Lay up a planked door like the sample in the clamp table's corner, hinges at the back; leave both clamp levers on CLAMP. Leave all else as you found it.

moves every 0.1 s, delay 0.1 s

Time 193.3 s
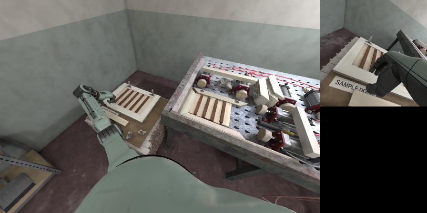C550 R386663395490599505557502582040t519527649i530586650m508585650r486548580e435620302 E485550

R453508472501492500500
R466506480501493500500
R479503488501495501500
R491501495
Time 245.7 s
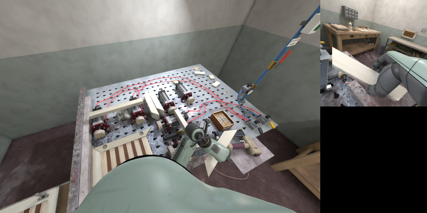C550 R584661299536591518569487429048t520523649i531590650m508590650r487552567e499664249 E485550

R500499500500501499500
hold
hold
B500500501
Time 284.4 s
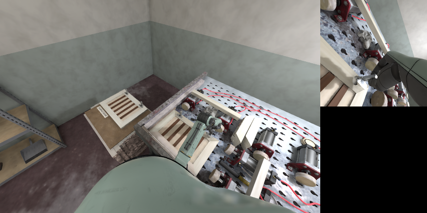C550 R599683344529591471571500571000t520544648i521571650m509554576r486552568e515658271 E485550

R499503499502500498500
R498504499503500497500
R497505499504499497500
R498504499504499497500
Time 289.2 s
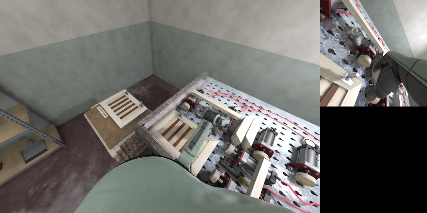C550 R608674334519594472584500555038t519517648i519596650m508553589r486548580e523655272 E485550

R544493455505521503500t500489500i500511500
R543493455506521502500t500489500i500511499
R543493455506521501500t500489500i500510499
R543493454506521500500t500489500i500510500
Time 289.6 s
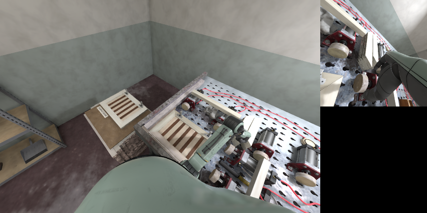C550 R627671314505597478597501525059t519503649i519610650m508553589r486548580e535652269 E485550

R543492454506521500500t500489500i500510500
R542493454506521500500t500489499i500509499
R542495454506521499500
R542496454506521498500
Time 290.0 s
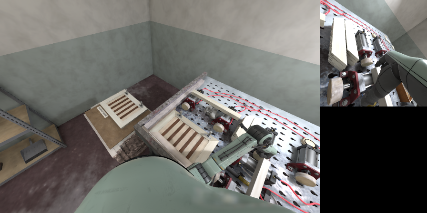C550 R646668293498599487600501493080t519489648i519623649m508553589r486548580e547646265 E485550

R542496455506520498500
R539497457506519497500
R535498462505517497500
R525499473503513498500
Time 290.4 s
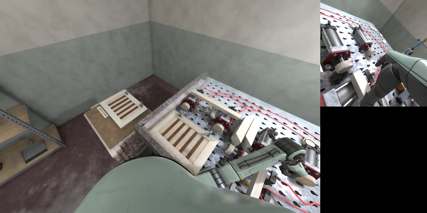C550 R661667276498600497594501466082t519487647i519624649m508553589r486548580e556641261 E485550

R515499484501508498500
R506500494
hold
hold
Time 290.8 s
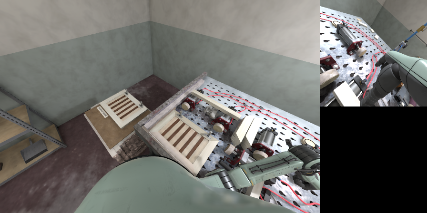C550 R669667267500600500589500454082t519487647i519624649m508553589r486548580e561637258 E485550

hold
hold
B495500503
B485500511
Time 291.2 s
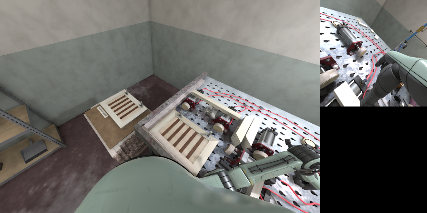C550 R669667268500600500589500454082t519487647i519624649m508553589r486548580e561637258 E485550

B472499523
R500499497501500500500 B461499533
R500499498 B453498538
B449498540
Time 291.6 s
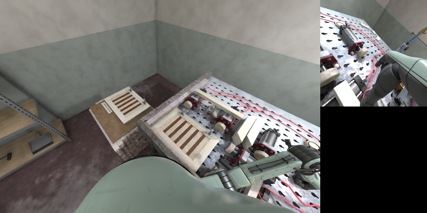C550 R669667268500600500589500454082t519487647i519624649m508553589r486548580e561637257 E485550

B448498540
B452498537
B460498532
R500500501 B470499522
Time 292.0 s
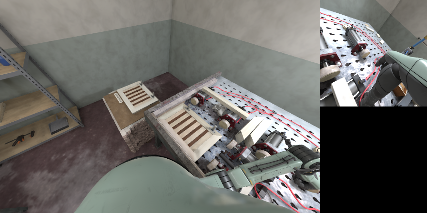C550 R669667268500600500589500454082t519487647i519624649m508553589r486548580e561637258 E485550

B482499512
R500500501 B493499502
B494500491
B486500480
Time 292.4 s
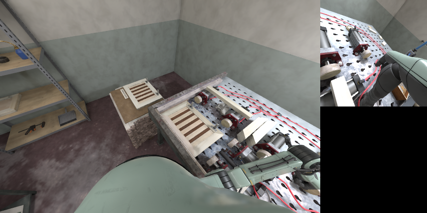C550 R669667268500600500589500454082t519487647i519624649m508553589r486548580e561637258 E485550

B476500470
R501500494 B469501460
R501500495 B462501451
R500500498 B457502447
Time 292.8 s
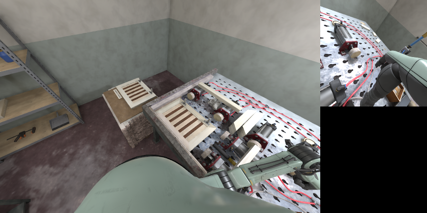C550 R669667267500600500589500454082t519487647i519624649m508553589r486548580e562637255 E485550

B454502442
R500499498500501500500 B452502439
B450503438
B451503438
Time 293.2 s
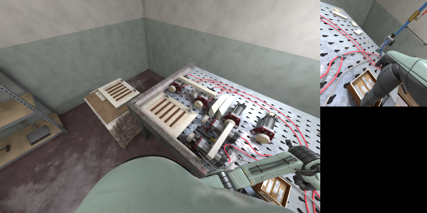C550 R669667267500600500589500454082t519487647i519624649m508553589r486548580e563637254 E485550

B454502443
B458502449
R498499502 B463502454
R499500502 B469501462
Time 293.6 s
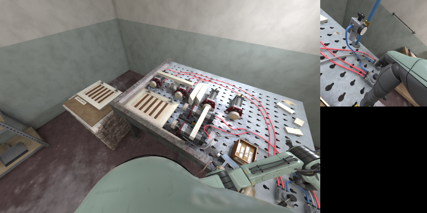C550 R669667267500600500589500453082t519487647i519624649m508553589r486548580e562637256 E485550

B477501472
B485501481
R498499503
R498499504
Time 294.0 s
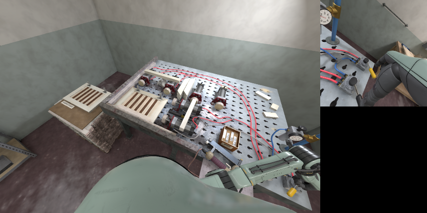C550 R669667268500600500589500454082t519487647i519624649m508553589r486548580e561637259 E485550

hold
hold
R501500498500499500500
hold
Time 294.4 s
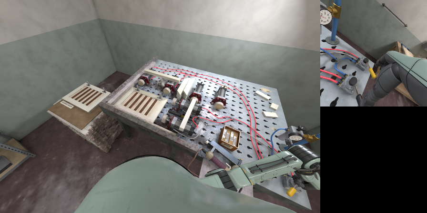C550 R669667268500600500589500454082t519487647i519624649m508553589r486548580e561637258 E485550

R499500500
hold
hold
hold
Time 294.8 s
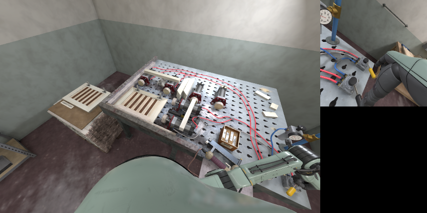C550 R669667268500600500589500454082t519487647i519624649m508553589r486548580e561637258 E485550

hold
hold
hold
R500507500
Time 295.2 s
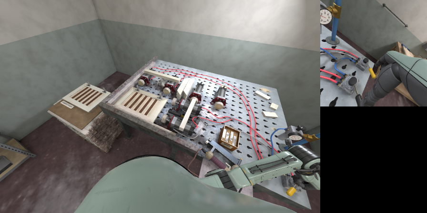C550 R669667268500600500589500454082t519487647i519624649m508553589r486548580e561637258 E485550

R500517499
R499531498
R499541499
R498542499
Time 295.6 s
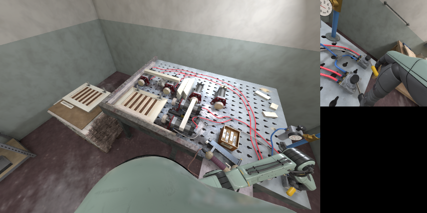C550 R669680267500600500589500454082t519487647i519624649m508553589r486548580e558640258 E485550

R499535499
R502524494
R505513489
R507505485
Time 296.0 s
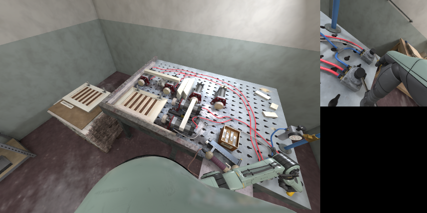C550 R670691265500600500589500454085t521483646i520622649m508553589r486548580e558641256 E485550

R508502481500501500500t499504501i500503499
R511502478t496508503i498507498
R515502474t494512504i497511496
R519499473t490519506i496517494
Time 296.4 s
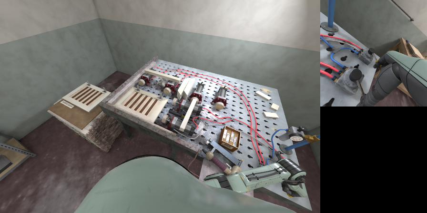C550 R674692259499600500589501454092t526472642i522614652m508553589r486548580e561639253 E485550

R521499475t489523507i496517494
R519499484t493516504i497512495
R518498492t496511503i498509497
R516497496
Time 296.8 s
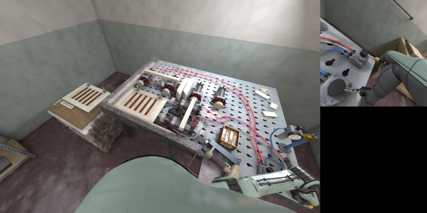C550 R681692253498600500589502454079t515492648i518627647m508553589r486548580e568633251 E485550

R514497497t500505502
R513498497t501501500i501504498
R510498498t503499500i502500500
R507498499t505502502i503498501
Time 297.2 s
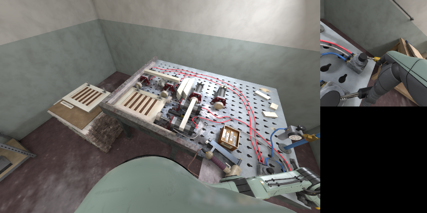C550 R686692252499600500589501453084t514488647i517628646m508553589r486548580e572628252 E485550

Rt506504502
Rt507505502i503499501
Ri502498501
Rt508507502i502497501
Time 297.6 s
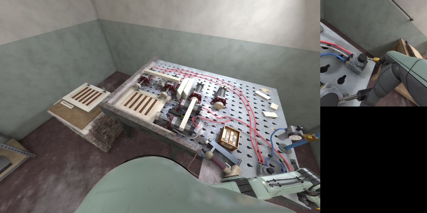C550 R686692251499600500589501454084t516485647i520624648m508553589r486548580e572627251 E485550

R500496502t508507503i501496502
R495495502t509507503i500499501
R494486502i499502500
R497474501t507505502
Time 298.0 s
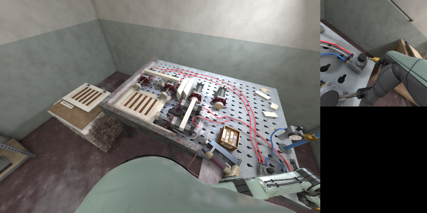C550 R684689251500600500589500454079t522490649i520623649m508553589r486548580e569630251 E485550

R497467493t503502501i499502499
R494465483t498497499
R492468474t495495498
R491470467t495495498
